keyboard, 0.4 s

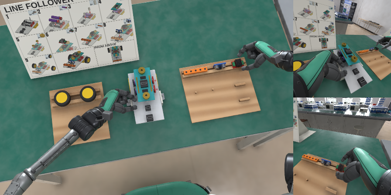R 349 1069 483, -56 82 -11, -19 1 98, 24, tips 15 20 124, 15 74 126, 6 44 74, -10 40 66, -21 39 60. L -49 1059 318, 75 66 4, 6 0 -100, 3, tips 16 -34 125, 16 -60 126, 6 -44 74, -10 -40 66, -21 -39 59. Base. Camera 1136, 0 95 30, 100 0 0

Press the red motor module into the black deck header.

R> a2 f23 w4 z2 L> z2
